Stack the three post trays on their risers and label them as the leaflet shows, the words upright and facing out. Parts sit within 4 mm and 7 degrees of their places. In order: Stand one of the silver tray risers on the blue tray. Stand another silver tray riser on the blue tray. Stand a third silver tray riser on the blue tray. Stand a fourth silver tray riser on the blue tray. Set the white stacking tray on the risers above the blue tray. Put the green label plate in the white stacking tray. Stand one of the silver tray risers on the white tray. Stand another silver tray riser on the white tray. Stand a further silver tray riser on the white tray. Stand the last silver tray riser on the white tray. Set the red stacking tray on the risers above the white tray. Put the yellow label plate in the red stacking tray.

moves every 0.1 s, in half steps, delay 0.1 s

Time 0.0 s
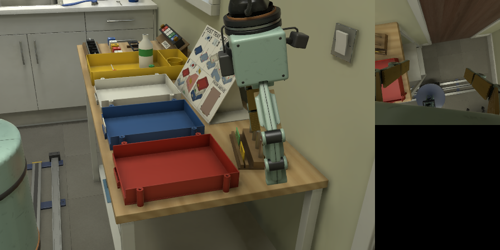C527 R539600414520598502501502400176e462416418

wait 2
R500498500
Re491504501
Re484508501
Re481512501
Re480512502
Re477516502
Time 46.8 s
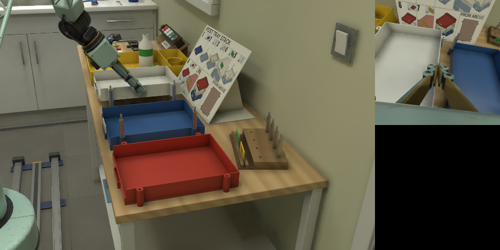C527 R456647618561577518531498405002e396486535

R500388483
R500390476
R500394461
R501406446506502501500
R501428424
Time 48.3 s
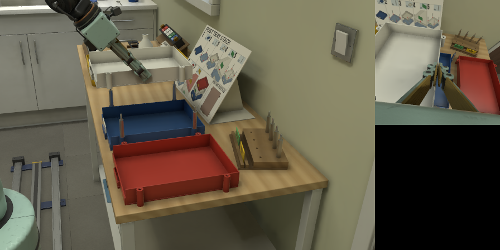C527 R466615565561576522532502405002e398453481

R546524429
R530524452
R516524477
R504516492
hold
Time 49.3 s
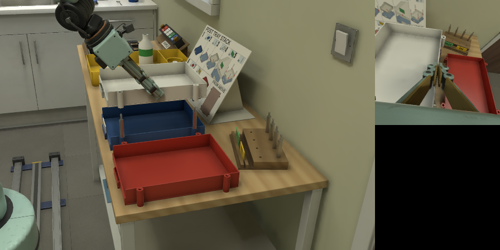C527 R477624547561576520530501405002e405454480

R498496501
hold
hold
R500506500
R500516500
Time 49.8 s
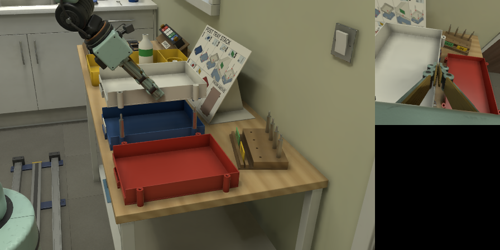C527 R477624547561576521530502405002e405454480

R498520501
R498516501501500502500
R498514501
R500514500
R499514498
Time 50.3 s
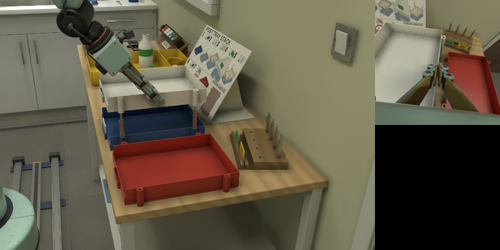C527 R477628547561576521530502405002e407456485

R499516498
R498520501
R498520501
R500512500
R500502500
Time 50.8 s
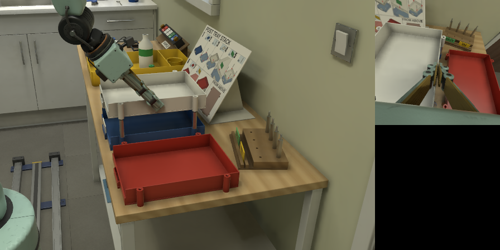C527 R477634547561577521530502405002e410459491

hold
hold
hold
hold
hold
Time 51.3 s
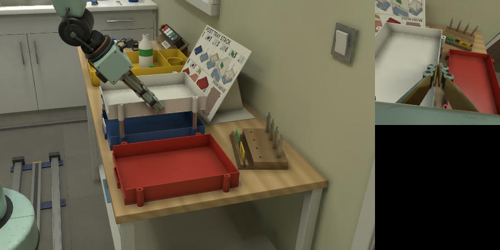C527 R477634547561576521530502405002e410459491

R500500500500500500516
hold
hold
hold
hold
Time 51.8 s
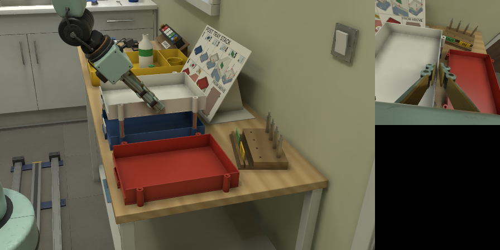C527 R477634547561576521530501405019e410459491

hold
hold
hold
R502474499501502502540
R506448501500504503540
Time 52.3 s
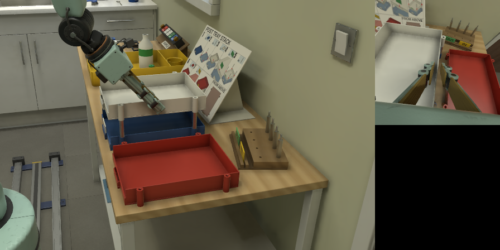C527 R477634547561576521530502405022e410459491

R522430500498508504540
R539432504497510507540
R564438504499514508540
R587452505499514508533
R606474509497512507500
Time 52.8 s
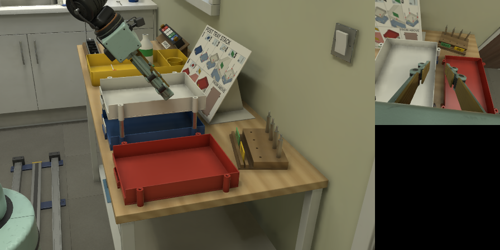C527 R485619547559580516523502403062e407453476

R613488509498510504500
R612500507498510501500
R615510508498510501500
R614518506498510501500
R612528507498510501500
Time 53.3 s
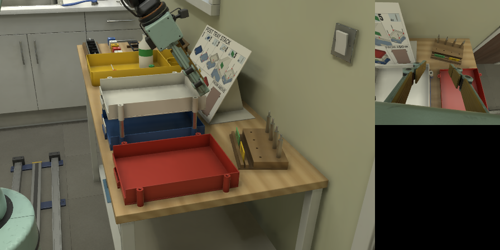C527 R514616549554584508513501401081e422457479

R602542507498510501500
R588554504498510501500
R568564504499508498500
R550568502
R534572503
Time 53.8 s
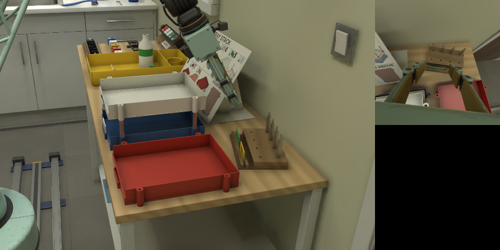C527 R537626551550587502505500400081e441468490

R522574500
R512570499
R503554500
R498534501
hold
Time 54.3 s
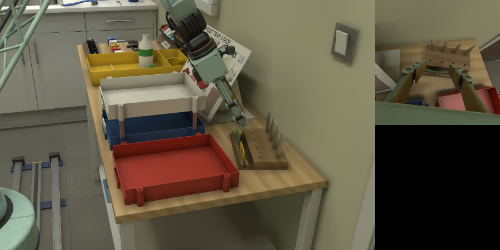C527 R544645551552586502504500400081e452478498

hold
hold
R498528501501500502500
R497554500
R498560501
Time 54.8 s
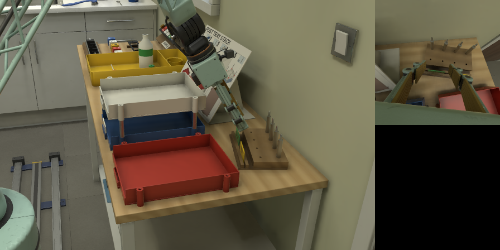C527 R544648551552586502504500400081e453479500

R498540501
R499520498
hold
hold
hold
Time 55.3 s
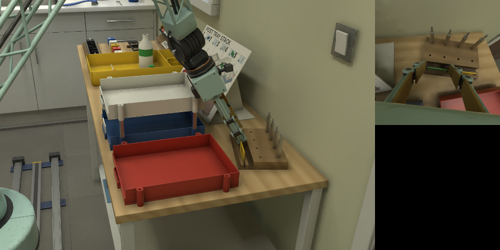C527 R544657551552586502504500400081e458485504

R500500500498500501482
hold
hold
hold
hold
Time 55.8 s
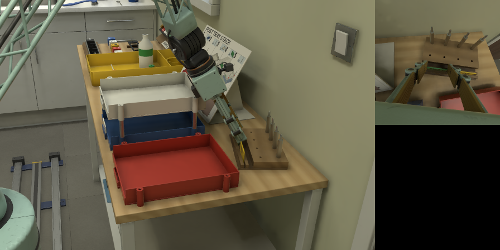C527 R544657551551586502504500400072e457484504

hold
R500496500500500500493
R500476500500500500504
R498452501
R496424501500496500500
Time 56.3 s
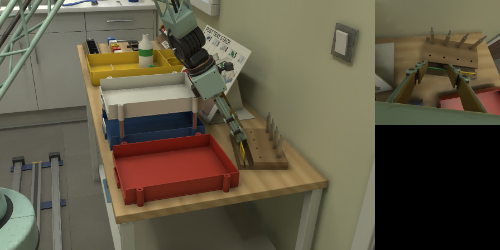C527 R544656551551586502504500400069e457483503

R491406501501496502500
R481394501501494502500
R469396505500494503500
R453402506498494501500
R439408506498492501500
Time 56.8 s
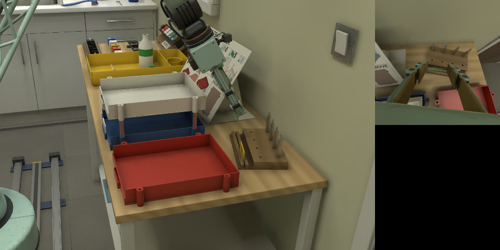C527 R541634552551586505508501400069e444470491

R422422508498492501500
R411438509500492503500
R400454511500494503500
R393466511498494504500
R390480513498494504500
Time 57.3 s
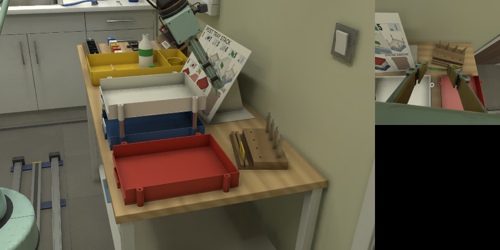C527 R519612554551586508515501401069e424458480

R389492512498494504500
R388500510499494506500
R386506511499494506500
R386512511499494506500
R386514511
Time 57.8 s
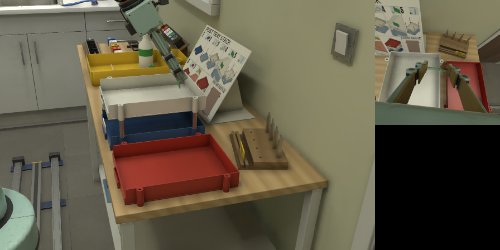C527 R494609557550586510520500402069e409453475

R388514510501496504500
R386514511499494506500
R387514513499494506500
R387514513499494506500
R388518510499494506500
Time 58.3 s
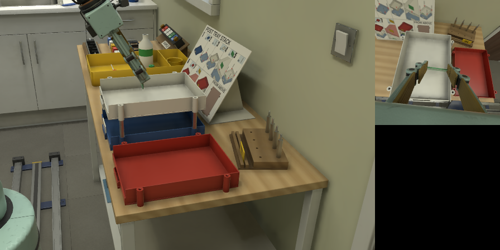C527 R461612560549586513525500403069e397451474

R388524510
R400532511499496506500
R415538508499494506500
R445538504
R472534502
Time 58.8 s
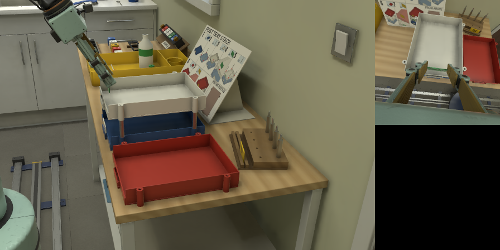C527 R435618563548586514529500404069e387452478

R494524502
hold
hold
hold
hold
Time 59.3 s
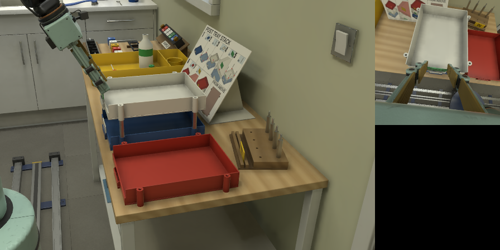C527 R431622563546587515530501404069e387453481

hold
hold
R497508500498500501500
R497516500
R500518500
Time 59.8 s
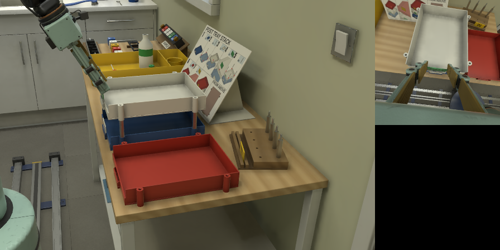C527 R431623563546588515530501404069e387453482

R500514500
R503508500
R503506500
R503508500
R500512500
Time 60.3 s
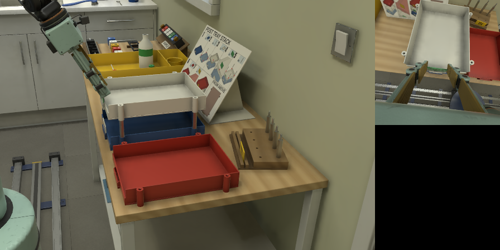C527 R432626563546588514530500404069e387454485

R498516501
R497516500
R497512500
hold
hold
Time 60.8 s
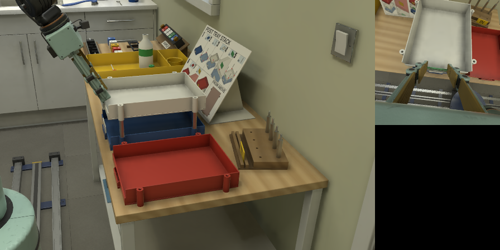C527 R431629563546588514530500404069e387456488

hold
R500502500500500500512
hold
hold
hold
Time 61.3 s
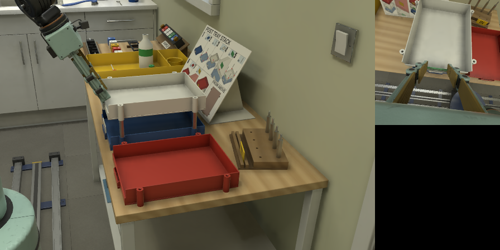C527 R431629563546587514530500405069e387456488

hold
hold
R503486500
R507460503
R508446501
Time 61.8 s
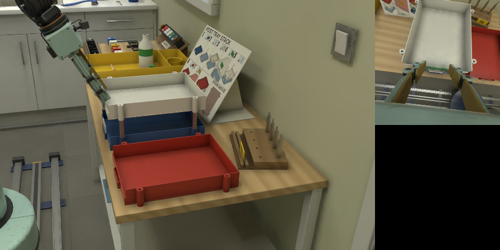C527 R431629563546588514530500405081e387455488

R509452503
R507472503
R504486502
R500496500500500500500
hold
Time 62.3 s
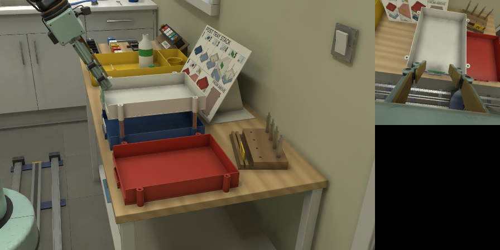C527 R433619564546588514530500405081e388452479

R500502500
R514494500500502497460
R540480499501504494460
R571476497501504494460
R595488497501502494460
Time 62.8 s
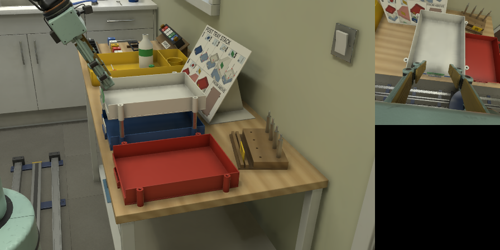C527 R437617564547587514529500404077e388452478

R608500498501502494466
R610504497501504492500
R613504497503504491500
R613506497503504491500
R611506495502504489500
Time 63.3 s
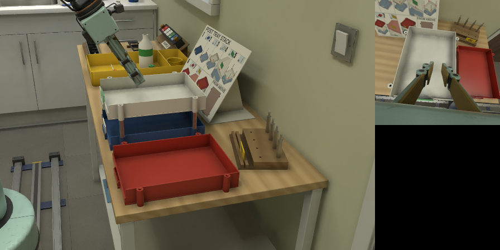C527 R463617563550585513526500403030e399453480

R610506497502504489500
R611506498502504489500
R611504495502504489500
R611506498502504489500
R610504497503504491500
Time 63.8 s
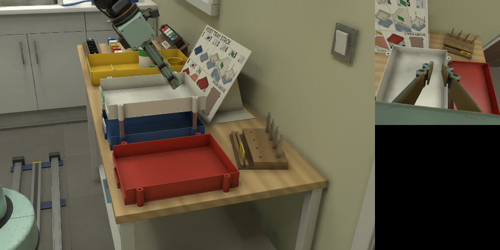C527 R493619562555582512523499403030e412457485

R611506498503504491500
R611504498502504489500
R611506498502504489500
R611508498503504491500
R610508497503504491500
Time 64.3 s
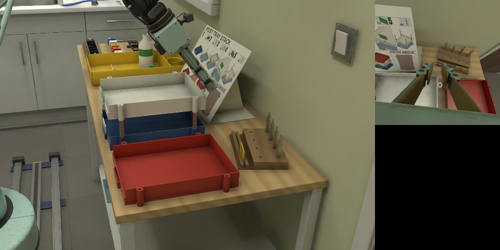C527 R521620561560579511519499402030e427463489

R611510498
R610518497501502492500
R610526497502504489500
R597534499504504488500
R580544500503504491500
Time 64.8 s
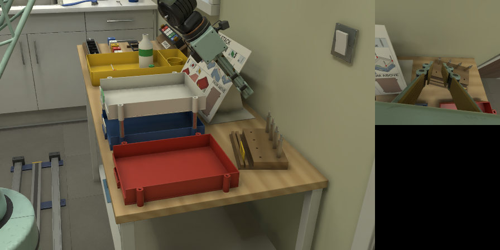C527 R550625559564576510516499401030e444471494

R556546500501502492500
R529540504
R508526501
hold
R498504501
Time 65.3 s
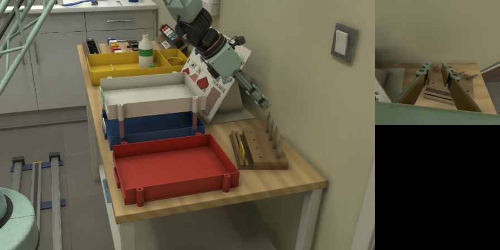C527 R563635559568573509514500401030e455480499

hold
hold
hold
R511528502
R524558503
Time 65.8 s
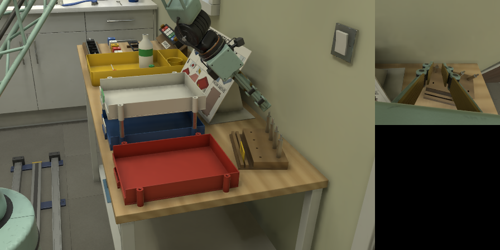C527 R563635559568572510515500401030e455480500

R532578504
R527572503502500499500
R522558504
R515540504
R507516503
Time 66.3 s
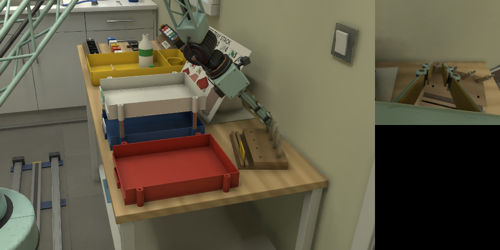C527 R569652560568573510514500401030e465491507

hold
hold
hold
R500500500500500500470
hold
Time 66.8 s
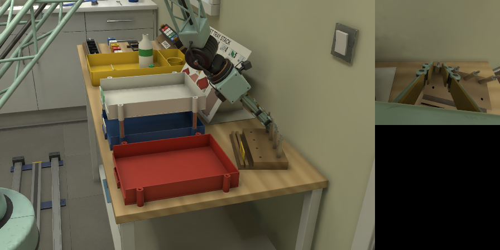C527 R570654561568572510514500401030e467493508

hold
hold
hold
hold
hold
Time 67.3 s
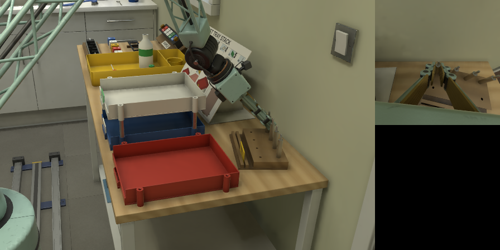C527 R570654561568572510514500401013e467493508

hold
R500488500
R500466500
R497438500501498502500
R496420501500492503500
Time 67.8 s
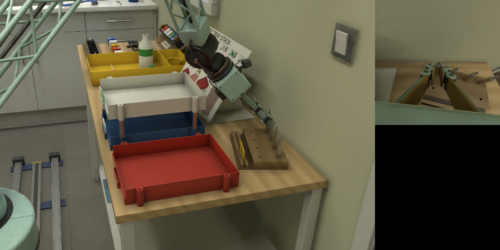C527 R570651561569572510514500401012e465491507

R485408503500486503500
R471400508500484500500
R452400512502482499500
R434410517500482500500
R419428520500482500500
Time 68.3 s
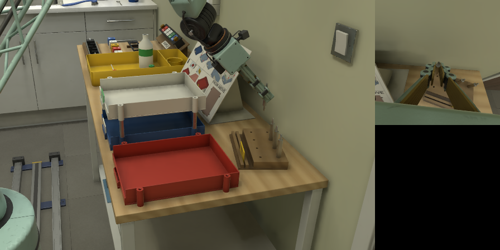C527 R565629562567572517524500403012e453476494

R407438524498482501500
R402452524498482501500
R396464526500484503500
R393474528501486502500
R390482528500486503500
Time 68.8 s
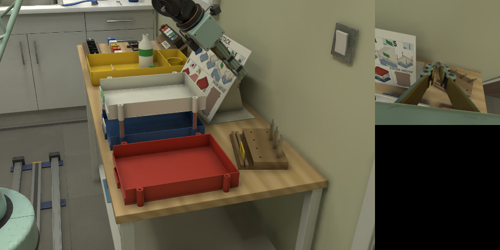C527 R540611568564572528540500409012e434463485

R390490528500486503500
R389494526500486503500
R389496529500486503500
R387498527500486503500
R389500529500486503500
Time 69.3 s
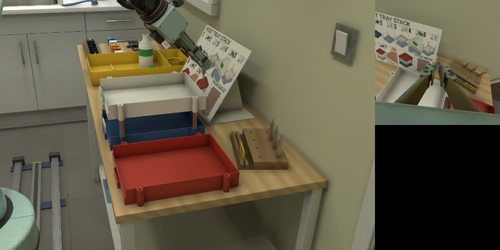C527 R512607575560571535551500414012e419457481

R389498529500486503500
R386498528500486503500
R389498529500486503500
R389496529501484504500
R389498529501484504500
